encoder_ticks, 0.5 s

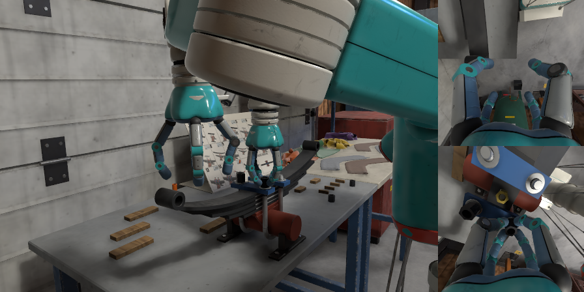R joints 98 10 -74 78 -86 89 112, 392 90 172, 0 0 -100, -91 41 0, 18, tips 0 -15 123, 16 0 124, 0 16 123, -17 0 123. L joints 70 89 -49 118 -74 99 -93, 376 367 258, -1 -1 -100, -78 -63 1, 77, tips 0 45 123, 45 0 123, 0 -45 123, -45 0 123. Torso joints 431. Base. Camera 77 765 381, 54 -83 -17, -84 -54 -3
3163,2162,1203,2939,1072,3056,3319,18,0,-15,123,16,0,124,0,16,123,-17,0,123,2846,3057,1489,3389,1210,3170,990,77,0,45,123,45,0,123,0,-45,123,-45,0,123,431,0,0,2048

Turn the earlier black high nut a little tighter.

3162,2162,1202,2940,1072,3055,3321,32,0,-22,123,23,0,123,0,22,123,-23,0,123,2846,3057,1489,3389,1210,3170,990,77,0,45,123,45,0,123,0,-45,123,-45,0,123,431,0,0,2048
